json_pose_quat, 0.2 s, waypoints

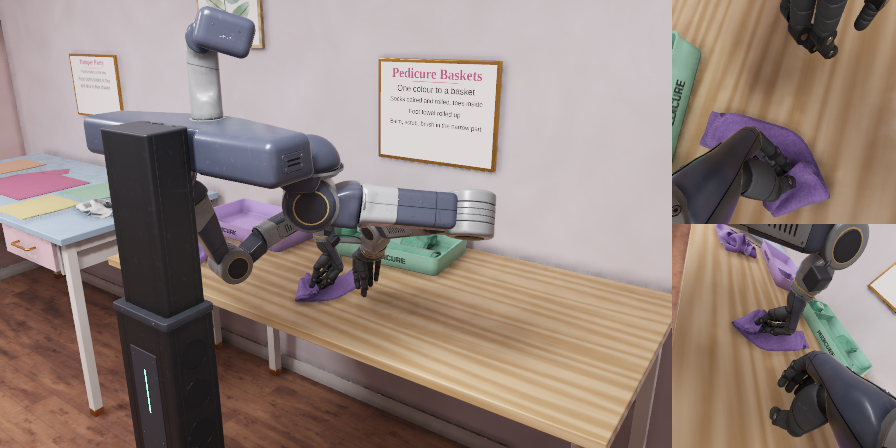R 422 -83 87, 0 1 -100, 68 73 0, 28, tips 15 25 125, 21 68 125, 4 69 125, -13 69 121, -28 71 109. L 460 101 31, -45 35 -82, -62 54 56, 2, tips 15 -35 126, 20 -52 126, 4 -52 125, -13 -48 121, -28 -49 109. Base. Camera -741 -921 751, 74 59 -32, 61 -79 -2
{"right": {"position": [0.422, -0.083, 0.087], "rotation": [0.003, -0.366, -0.931, -0.002], "gripper": 0.028, "thumb": [0.015, 0.025, 0.125], "index": [0.021, 0.068, 0.125], "middle": [0.004, 0.069, 0.125], "ring": [-0.013, 0.069, 0.121], "little": [-0.028, 0.071, 0.109]}, "left": {"position": [0.460, 0.101, 0.031], "rotation": [0.136, 0.399, -0.868, -0.263], "gripper": 0.002, "thumb": [0.015, -0.035, 0.126], "index": [0.020, -0.052, 0.126], "middle": [0.004, -0.052, 0.125], "ring": [-0.013, -0.048, 0.121], "little": [-0.028, -0.049, 0.109]}, "base": [0.000, 0.000, 0.000]}

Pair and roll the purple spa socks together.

{"right": {"gripper": 0.029}, "left": {"rotation": [0.133, 0.400, -0.871, -0.254], "gripper": 0.000, "thumb": [0.017, -0.063, 0.115], "index": [0.019, -0.036, 0.119], "middle": [0.004, -0.045, 0.123], "ring": [-0.013, -0.048, 0.122]}}
